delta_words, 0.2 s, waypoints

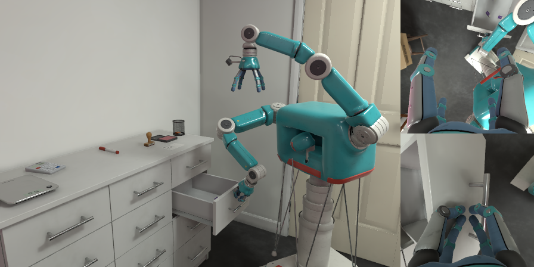R 202 682 1442, -32 81 49, 4 53 -85, 14, tips 0 -14 123, 13 0 123, 0 14 123, -12 0 123. L 200 98 1235, 0 100 0, -40 0 92, 126, tips 0 73 123, 73 0 123, 0 -73 123, -73 0 123. Camera 782, 0 23 97, 100 0 0

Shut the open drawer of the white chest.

R left 37 up 1 away 24 tipaway 2 tipleft 3 close 1t500499500i500500500m500500500r497500501 L right 0
